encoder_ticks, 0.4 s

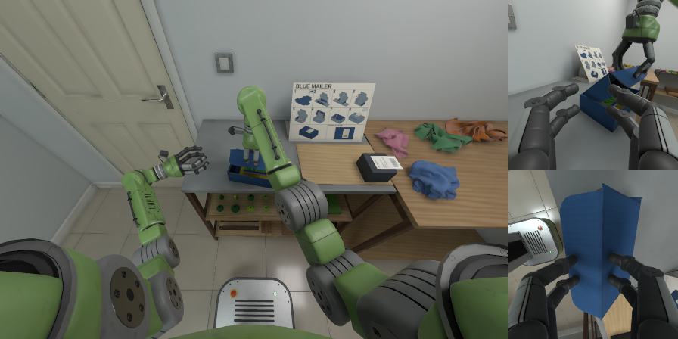R joints -24 21 71 26 60 -151 97, 573 6 1027, 8 -2 -100, 98 -20 8, 44, tips 18 -30 146, 18 30 147, -18 30 146, -18 -30 147. L joints 33 4 33 60 128 -114 47, 586 225 1008, 50 -87 0, -87 -50 4, 42, tips 19 29 146, 18 -29 147, -18 -29 147, -18 29 147. Torso joints 698. Base. Camera 109 2 1538, 61 0 -79, 1 -100 0
1777,2285,2857,2343,2727,328,3152,44,18,-30,146,18,30,147,-18,30,146,-18,-30,147,2421,2097,2427,2731,3502,754,2588,42,19,29,146,18,-29,147,-18,-29,147,-18,29,147,698,0,0,2048

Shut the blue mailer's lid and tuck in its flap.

1735,2133,2858,2544,2524,466,3047,43,18,-31,146,18,29,146,-18,29,146,-18,-30,147,2420,2087,2448,2715,3501,756,2583,42,19,29,146,18,-29,147,-18,-29,147,-18,29,147,697,0,0,2048
